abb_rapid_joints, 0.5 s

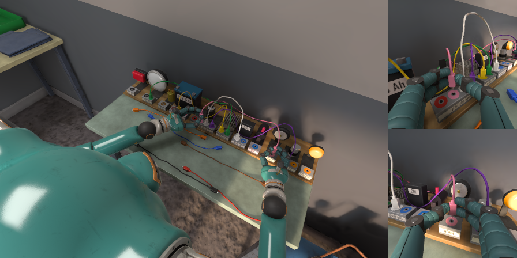R joints 9 33 -7 102 -155 9 -89, 564 -298 79, 97 24 -8, 24 -96 12, 8, tips 0 -12 144, 12 12 146, -12 13 146. L joints 24 20 -27 96 -162 11 -92, 570 39 81, 83 -55 -5, -56 -82 -14, 8, tips 0 12 144, 12 -12 146, -12 -13 146. Torso joints 476. Base. Camera 12 -221 729, 57 29 -77, 50 -86 5
T_ROB_R: MoveAbsJ [8.8,33.3,-7.1,101.6,-154.8,8.7,-89.2], vmax, fine, tool0;
T_ROB_R: g_MoveTo 7.8;
T_ROB_R: Set_thumb [0.0,-12.3,144.2];
T_ROB_R: Set_index [11.5,12.0,145.8];
T_ROB_R: Set_middle [-11.5,13.3,146.3];
T_ROB_L: MoveAbsJ [23.6,20.3,-27.1,96.4,-161.9,11.2,-92.0], vmax, fine, tool0;
T_ROB_L: g_MoveTo 7.7;
T_ROB_L: Set_thumb [0.0,12.0,144.0];
T_ROB_L: Set_index [11.5,-12.1,145.6];
T_ROB_L: Set_middle [-11.5,-13.4,146.0];
Set_torso [476.2];
Set_base [0.0,0.0,0.0];

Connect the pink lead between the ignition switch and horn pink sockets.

T_ROB_R: MoveAbsJ [8.8,31.7,-7.2,98.4,-143.3,5.8,-102.7], vmax, fine, tool0;
T_ROB_R: g_MoveTo 0.0;
T_ROB_R: Set_thumb [0.0,-6.6,141.8];
T_ROB_R: Set_index [11.5,7.3,144.0];
T_ROB_R: Set_middle [-11.5,7.4,144.3];
T_ROB_L: MoveAbsJ [23.1,19.7,-28.4,91.5,-162.4,2.4,-92.8], vmax, fine, tool0;
T_ROB_L: g_MoveTo 0.0;
T_ROB_L: Set_thumb [0.0,6.3,141.9];
T_ROB_L: Set_index [11.5,-9.0,144.4];
T_ROB_L: Set_middle [-11.5,-8.1,144.0];
Set_torso [475.1];
Set_base [-0.1,0.2,0.0];
